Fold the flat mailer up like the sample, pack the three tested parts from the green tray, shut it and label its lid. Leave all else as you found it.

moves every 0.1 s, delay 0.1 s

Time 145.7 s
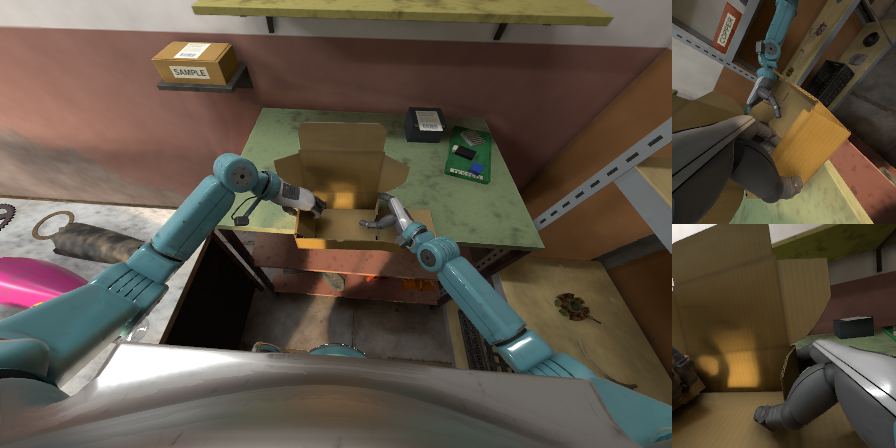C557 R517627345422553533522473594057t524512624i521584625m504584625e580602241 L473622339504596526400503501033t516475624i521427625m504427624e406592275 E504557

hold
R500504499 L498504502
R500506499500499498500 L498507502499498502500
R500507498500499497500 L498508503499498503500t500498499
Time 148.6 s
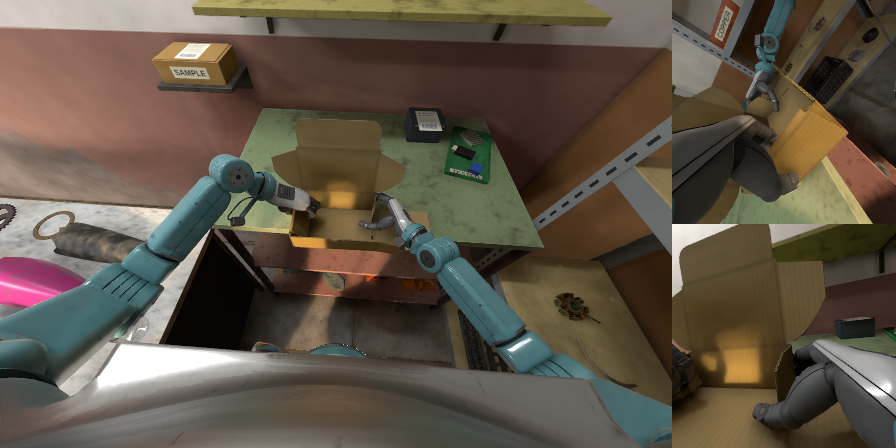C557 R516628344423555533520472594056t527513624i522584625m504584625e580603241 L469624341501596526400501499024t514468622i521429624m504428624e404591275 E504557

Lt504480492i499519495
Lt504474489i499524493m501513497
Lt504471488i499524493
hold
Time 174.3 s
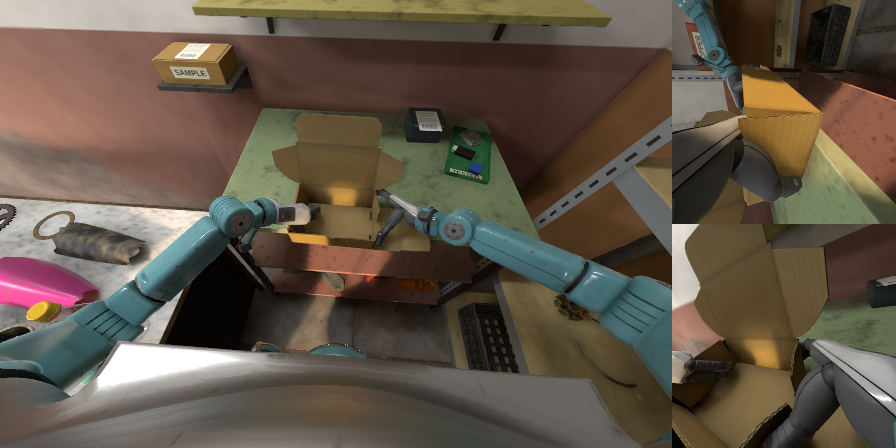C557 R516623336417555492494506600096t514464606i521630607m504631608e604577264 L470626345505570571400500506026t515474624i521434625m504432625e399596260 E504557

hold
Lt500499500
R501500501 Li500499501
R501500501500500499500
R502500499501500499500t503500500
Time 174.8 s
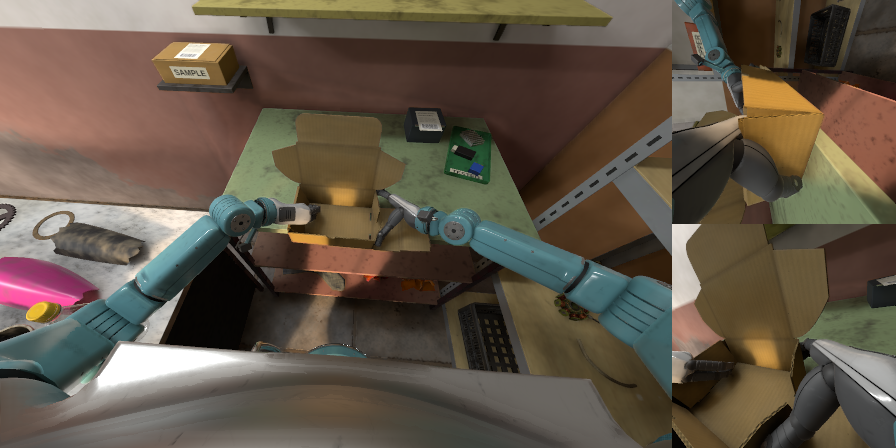C557 R516623336417555492494506600096t514464606i521630607m504631608e604577263 L470626345504571571400500506027t515474624i521432625m504431626e399596261 E504557

R504500496502499500500
R504500494502500500500
R502500494502501500500
R498501495501503500500t501501500
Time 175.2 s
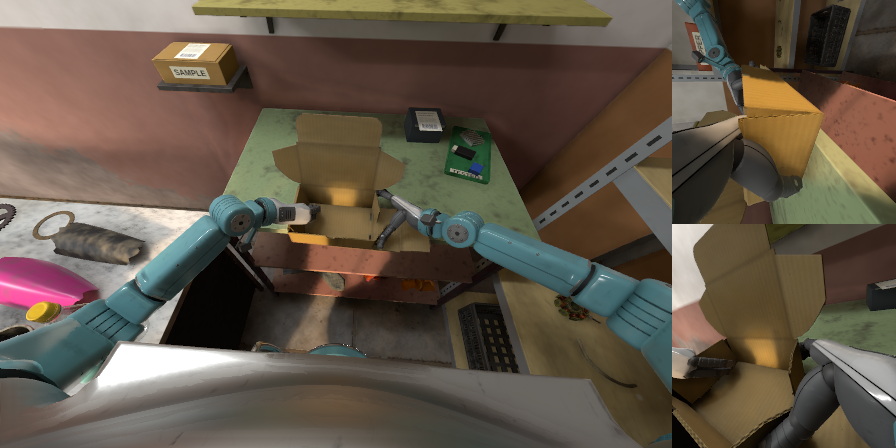C557 R517623334417556493494503600096t516463606i521630607m504631608e605577262 L470626345505570571400500506027t515474624i521432625m504431626e399596261 E504557

R496502496500505500500
R494502498500506500500
R494502500500506500500t500500501
R495503501500505500500i501498501
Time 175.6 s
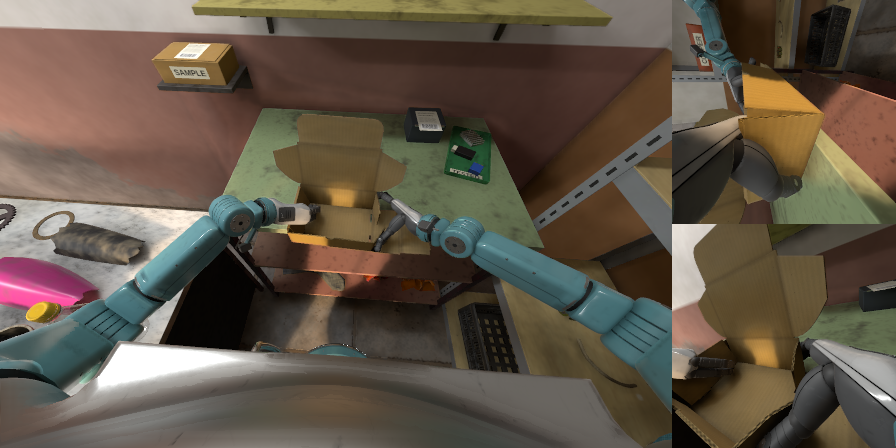C557 R516623333417556499500502600096t516464606i521631606m504631608e604582256 L470626345505570571400500507027t515474624i521432625m504431626e399595261 E504557

Rt500500501
Rt500501500i501499501
hold
hold
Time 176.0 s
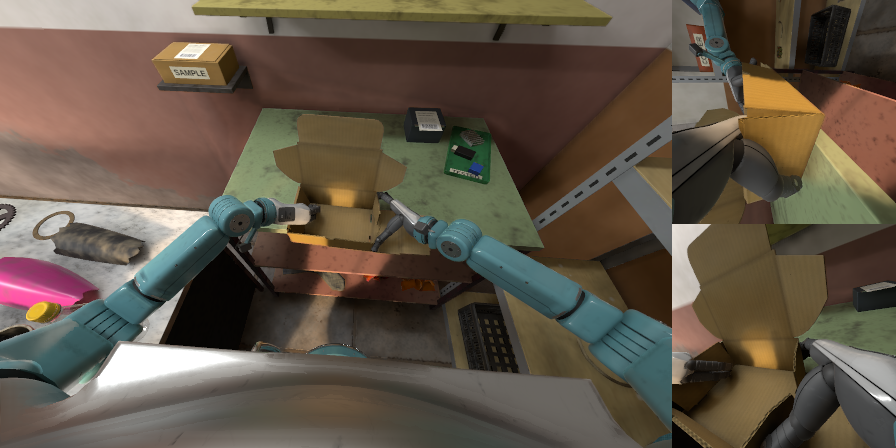C557 R516623333417555502503502600096t515463606i521630607m504631608e602585254 L470626345505570571400501507027t515474624i521432625m504431626e399595261 E504557

Rt500505505i500500501m500495504
Rt500505506
Ri500499500m500495504
Rm500495504
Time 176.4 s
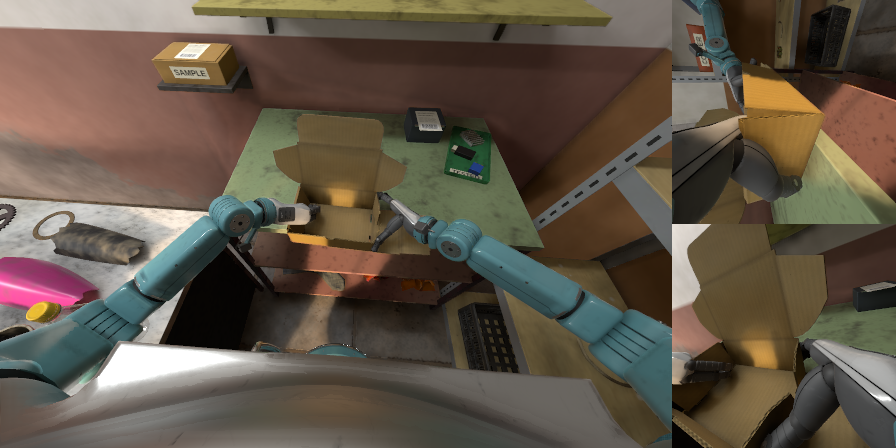C557 R516623333417555502504502600096t514464607i521631607m504626612e602585254 L470626345505570571400500507027t515474624i521432625m504431626e399595261 E504557

Rt501505504m500495504
Rt501504503m500499501
Rt501503502i500497503m500501499
Rt501505503i500496503m500500499
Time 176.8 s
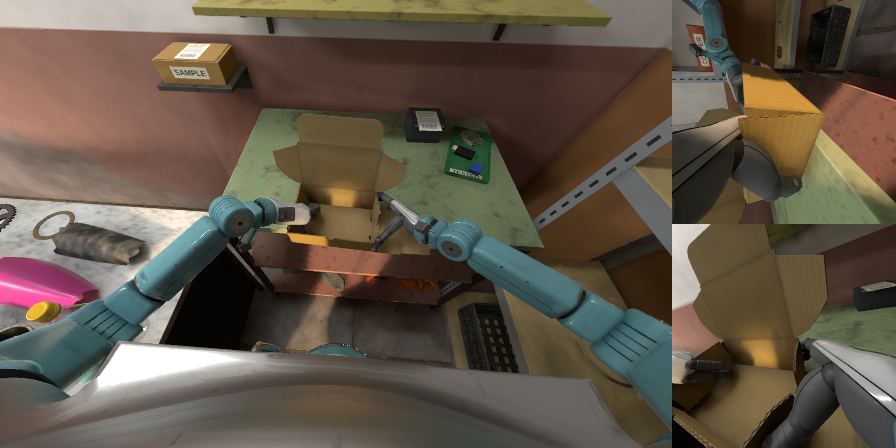C557 R516623333417555501503502600096t514465608i521630606m504623615e602585254 L470626345505570571400501507027t515474624i521432625m504431626e399595261 E504557

hold
Ri500497502
hold
hold
R497503500
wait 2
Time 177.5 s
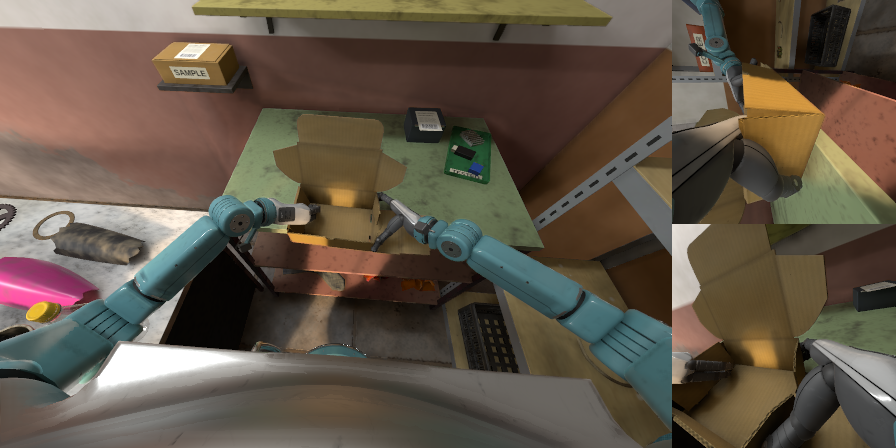C557 R516623333417555502503502600096t514465608i521629607m504623614e602585254 L470626345505570571400501507027t515474624i521432625m504431626e399595261 E504557

hold
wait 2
L500501501500500500500
Rt500505504i500499501
Lt501500500
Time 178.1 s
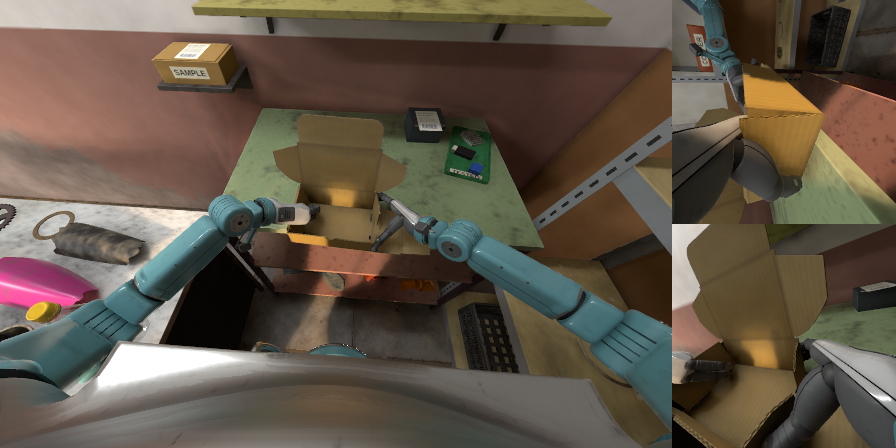C557 R516623333417555502503502600096t515465608i521629607m504623614e602585254 L470626345506571570400501508027t515474624i521431625m504431626e398595261 E504557

Rt499506504i500498501
hold
Lt499500500
L500500500500500500500
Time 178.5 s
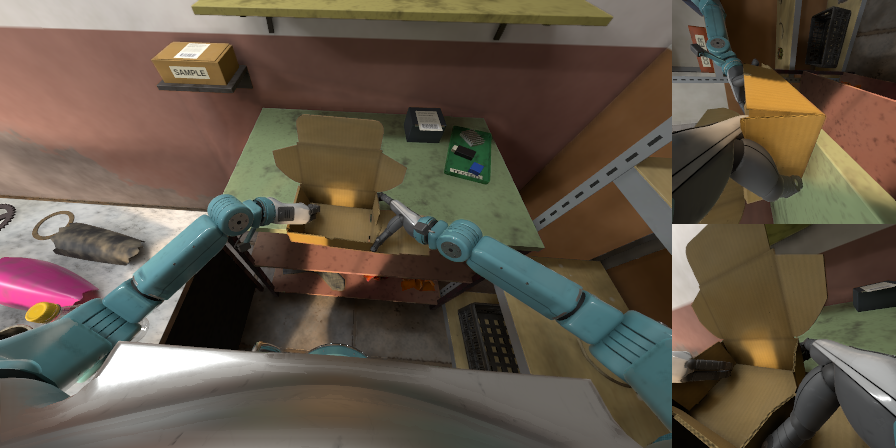C557 R516623333417555502504502600096t514466608i521628607m504623614e602585253 L470626345506570571400501508028t516474624i521431626m504431626e398595261 E504557

hold
L500501501t501499500
R498503500i500498502m500499501
hold
hold
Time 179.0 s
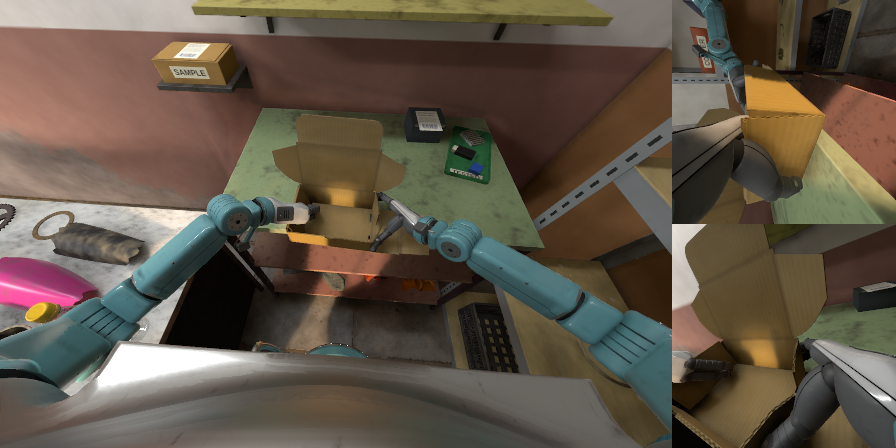C557 R516623333417555502504502600096t514467609i522629608m504623614e602586253 L470626345507570571400502508028t515475624i521431626m504431626e398595261 E504557

L501505500501498501500t500499500
L501509500503497502500t500501500i500499500
L501510500t500502500i500498500m500498500
Rt501505503 Lt500503500i500498500m500497500
L501510500t500503500i500497500m500497500
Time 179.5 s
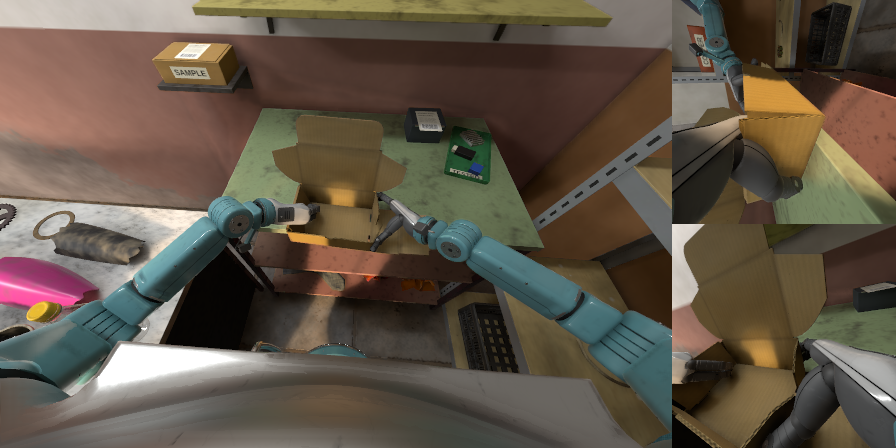C557 R516623333417556502504502600096t514467609i522629608m504623614e602586253 L470626346506569572400501507031t515476624i520431625m504430626e398595261 E504557

Lt500503500i500495500m500497500
Lt500503500i501494501
Li501494501
Li501494501m500499500
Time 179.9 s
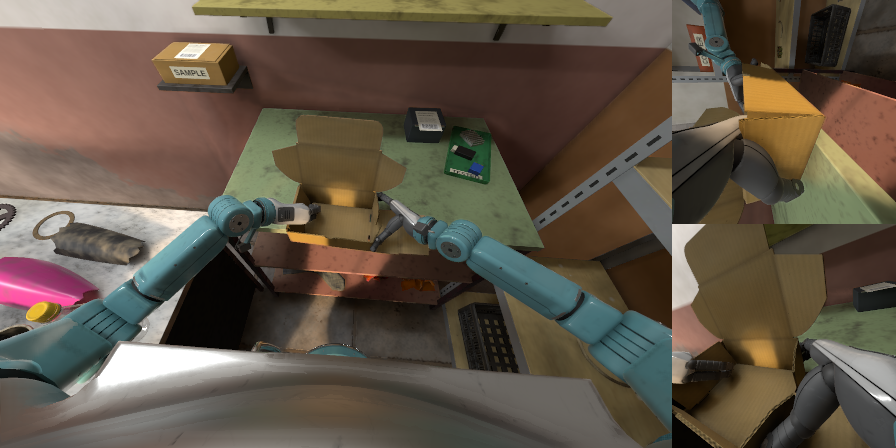C557 R516623333417555502504502600096t514467609i522629608m504623614e602586253 L470626345505570571400501507036t515479624i520429625m504427626e398595261 E504557

Lt501501500
L502508500i501494501
L503507500
L503506500i502495501
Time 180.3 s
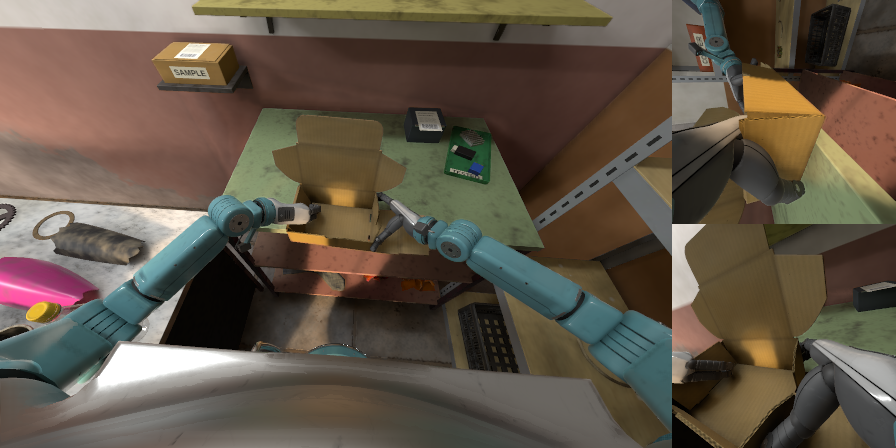C557 R516623333417555502504502600096t514467609i522629608m504623614e602586253 L470626346505570571400501507039t515481624i520427625m504426626e398595261 E504557

L504505500
L504504500t500499500
L504504500i501497500
hold
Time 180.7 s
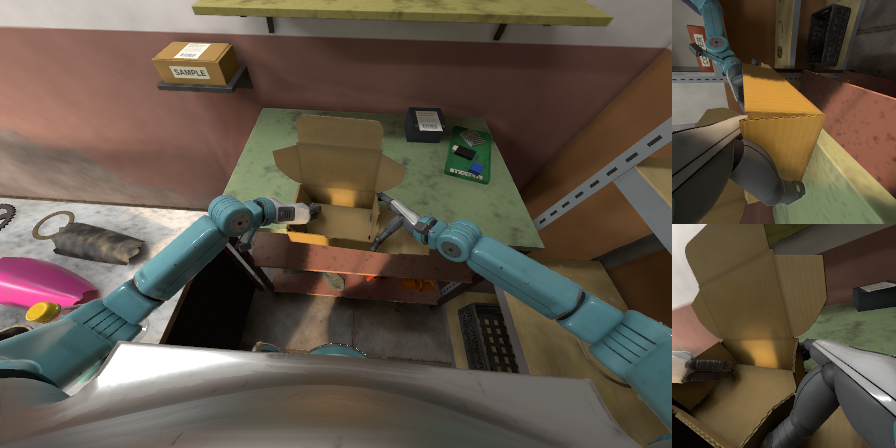C557 R516623333417555502504502600096t514467609i521629608m504623614e602585253 L470626345506569572400501507041t515481624i521424626m504426626e398595260 E504557

Lt500498500i500499500
Ri500499501 Lt500499500i500502500
Lt500496499i500504499m500502499
Lt500493499i499507499m500503499
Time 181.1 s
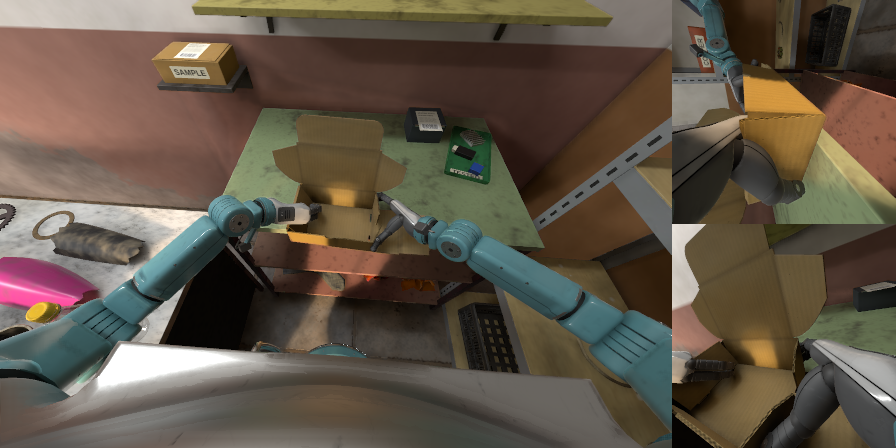C557 R516623333417556502504502600096t514467609i521629607m504623614e602585253 L470626345506569572400501508040t515480624i522424626m504427625e398595260 E504557

Lt501489498i499508498m500504499
Lt501492499
Lt500497500i500503500m500501500
Lt500501500i500500501m500499500
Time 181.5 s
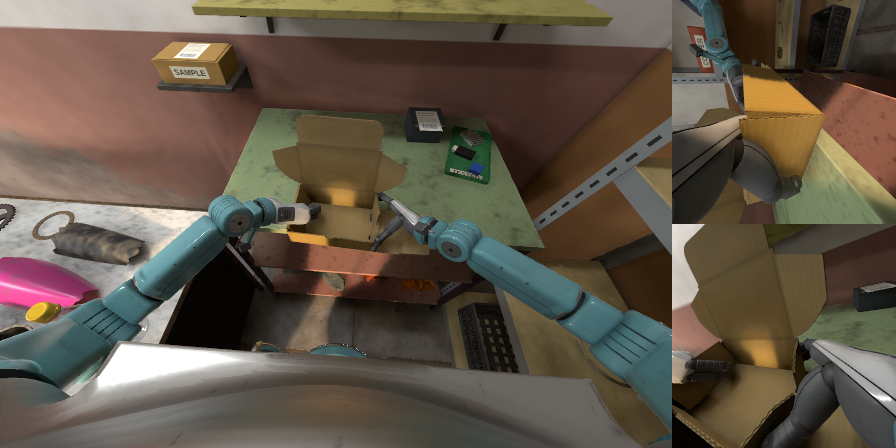C557 R516623333417556502504502600096t514467609i521629607m504623614e602585253 L470626345506569572400501508029t515474623i521429624m504430625e398595261 E504557

Lt500502500i500499500
Lt500503501i500498500m500498501
L503504500500498502500t500503501
L503504501499498502500i501499500
L503504502495499502500t500501500i501499500
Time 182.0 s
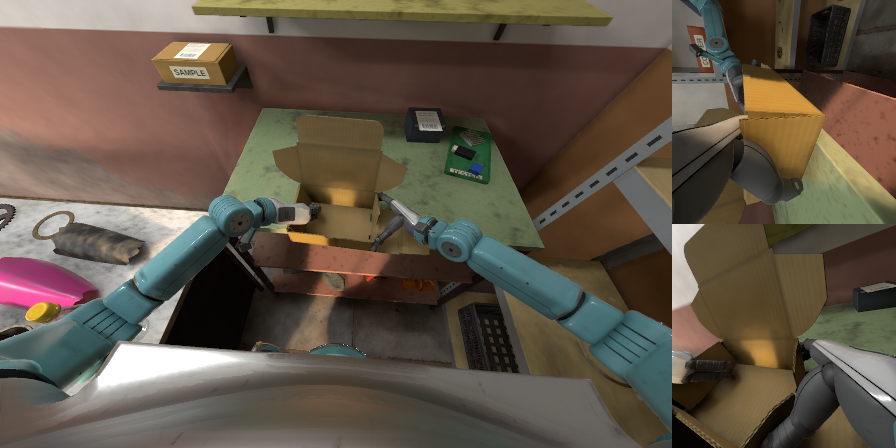C557 R516623333417555502504502600096t514467609i521629607m504623614e602585253 L470626345506570571400500508035t515478624i521427625m504428625e398595261 E504557

L503504502489499502500
L503504503485500503500t500501500m500499500
Rt498504503 L503503503484501503500
R496501499 L502502502485501503500t500499500
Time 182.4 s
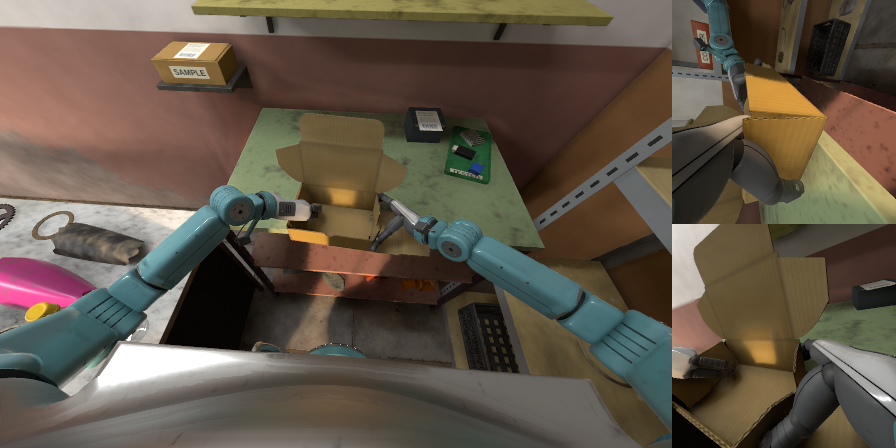C557 R516623333417555501504503600096t516467609i519630607m504623614e602585253 L471627346506578562400501509038t515479624i520426625m504428626e400593266 E504557

R495501500 L502502502486500503500t500497499i501500500m500501499
Rt497503501i504497502m501498500 L501503501491500503500t500496499
R495501501 L501503500495500502500
Lt499496500i501501501m500501500
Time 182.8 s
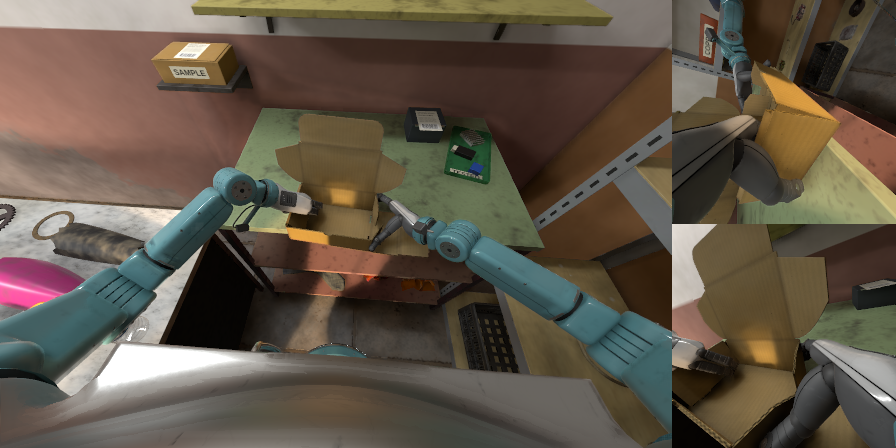C557 R515623333417555502504503600096t515468610i519629607m504622614e601586253 L471627346506587548401501510035t515478624i520427625m504428625e402591272 E504557

Lt499495499i501502500
Rt501503502i501497502m500500501 Lm500501500
Lt500497500i501500500
Lt499499500
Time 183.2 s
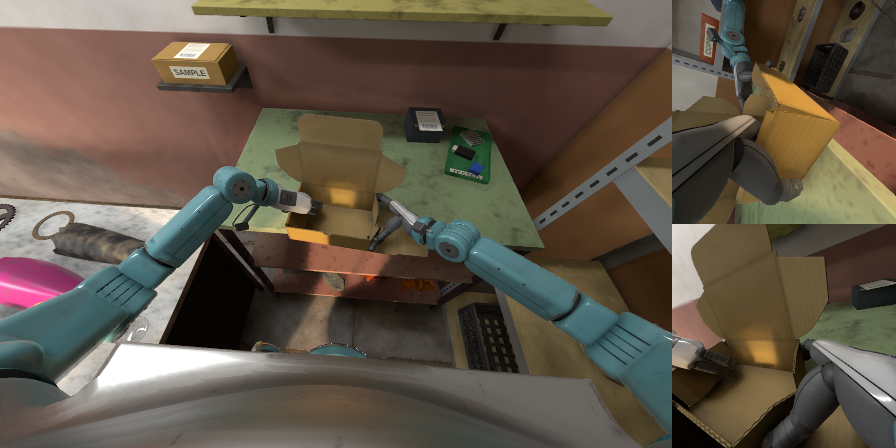C557 R515623333417555502505503600096t514468609i519628608m504622614e601587253 L471627347506588547401501510034t515477623i520427625m504429625e402591273 E504557

Lt499500500i501499500m500499500
Lt500501500
hold
L501503500497500502500t500499500i501499501
L501503501493501501500t500495500i501500501m500501500
L501504502489502500500t500493499i501501500
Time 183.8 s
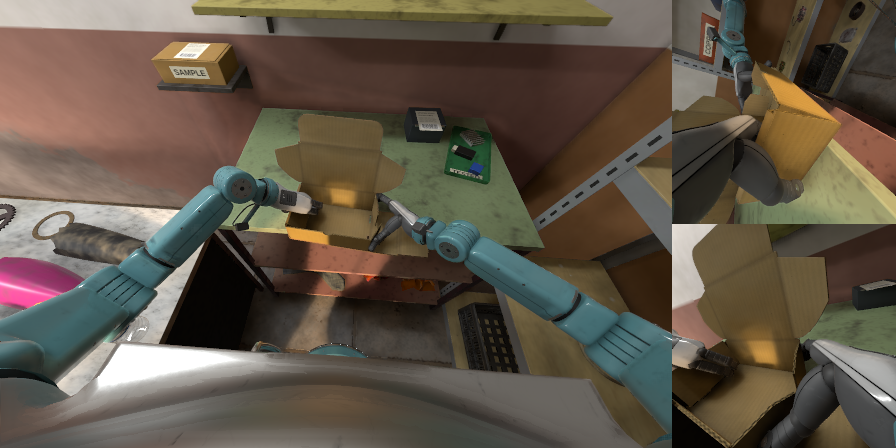C557 R515623333417555502505503600096t515468610i519628608m504622615e601587253 L471627347506589545401501511036t515479624i520427625m504428625e403590274 E504557

R496501500 L500504502487502499500t500495499
R495501500 L500505502486502499500t500497499i501499500
L500504502489502499500t500499500i501498501m500499500
R494501500 L501504501493502500500
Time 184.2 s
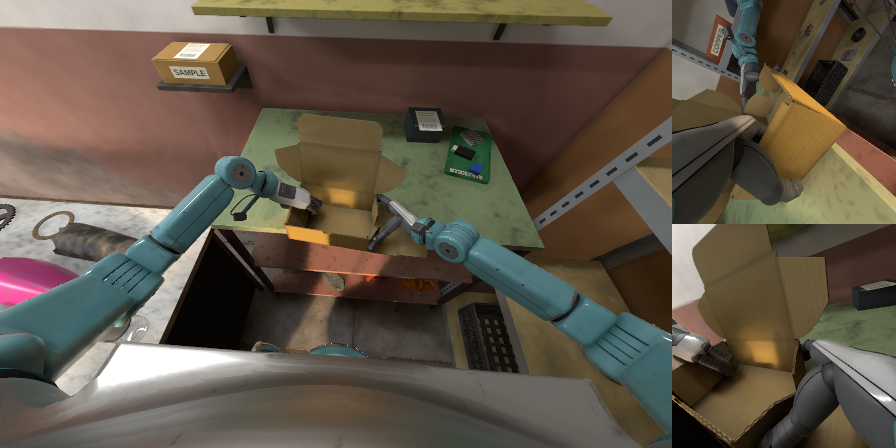C557 R515624333417555502505503600096t515469610i518627608m504622615e600587253 L471627347509595531401505512034t514478623i520428624m504429625e405588279 E504557

R494501500 L501504500496501500500t500496500i501499501
R494501500 Lm500501500
Lt501493499
R495501500 Lt502494500
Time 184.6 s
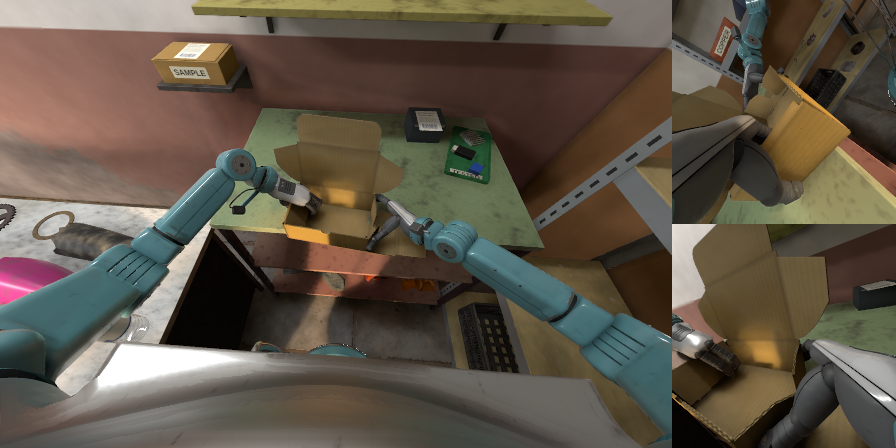C557 R514624333417555503505502600096t515469610i518627608m504622615e600588253 L471627347510596525401507513037t513480624i521428625m504428625e407587281 E504557

Lt502495500
Lt502496500i500499500
Li500498500m500499500
Lt502497500
Lt502498500
Lt502496499m500501500
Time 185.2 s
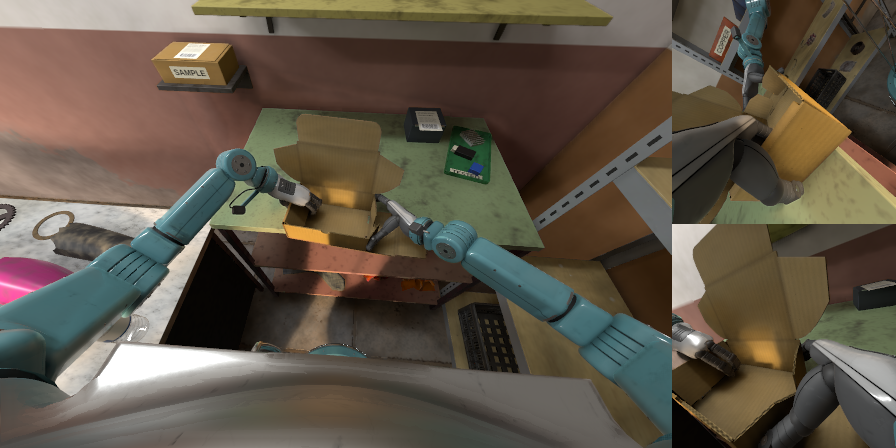C557 R514624333417555503505502600096t515469610i518627608m504622615e599588253 L470627347510596525401506513038t514480624i521428625m504428625e407587281 E504557

Lt502493499i500499500
R495500500 L502505499t502490499i501500500
R495500500502499499500 L503506499t503488498i500502500m500502500
R494499500503499499500 L503507499t503487498
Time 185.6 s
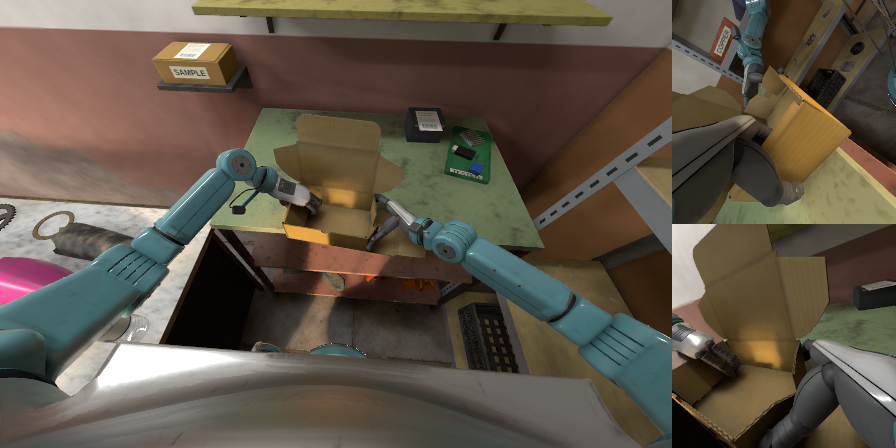C557 R514623333417555503505502600096t515469610i518627608m504622615e599588253 L471627347510596525401506513038t514481624i521428625m504428625e407587281 E504557

R493499500503499499500 Lt503489499i500501500m500501500
R493499501503499499500 Lt503490499
R493498501504499499500 Li500500501
Lt503491499i500499501
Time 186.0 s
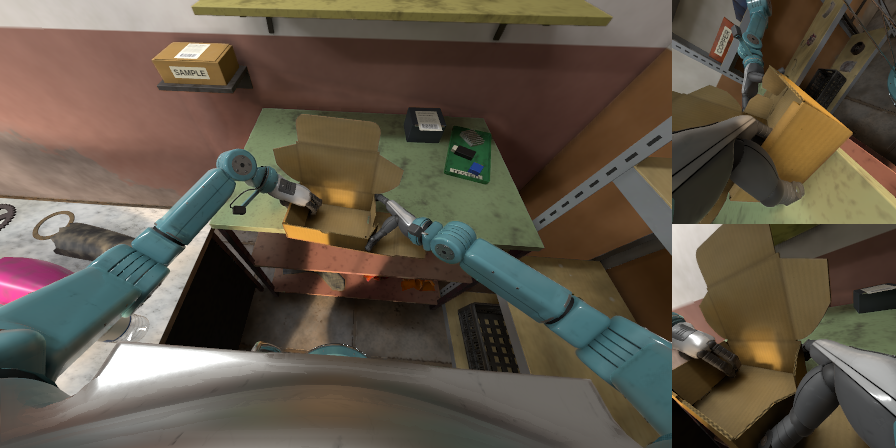C557 R513623333417556504505500600096t515469610i517627608m504622615e599589252 L471628347510596525401507513038t514482624i521429625m504429625e407587281 E504557

R494499501
Lt503492499i500498500
Lt503493499i500497500
Lt503494499m500499500
Lt503492500
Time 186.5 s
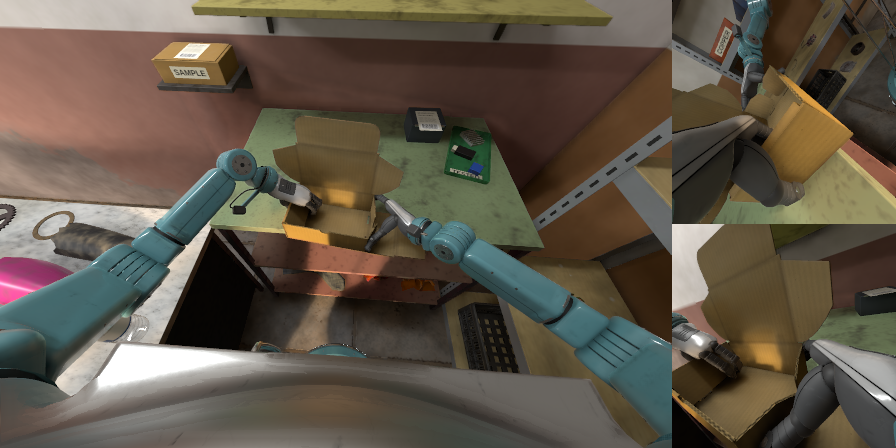C557 R513623333417556505505498600096t515468609i518626608m504622615e598589252 L471627347510596525401507514038t514482624i521429625m504429625e407587281 E504557

Rt502503503i503499501m500500499 Lt504485498i500500501m500501500
Lt505473494i500507499m500505499
L501506500499501501500t506461487i500516496m500510497
L501504500500502501500t507459485i500519495m500510497
